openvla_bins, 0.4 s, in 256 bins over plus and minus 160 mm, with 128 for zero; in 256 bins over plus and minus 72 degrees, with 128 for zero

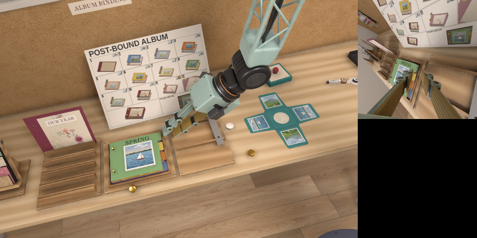R -20 35 915, -61 50 61, 76 14 64, 33. Base. Camera 778, -11 -64 -76

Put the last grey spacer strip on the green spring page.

145 120 127 149 141 119 48 128 128 128
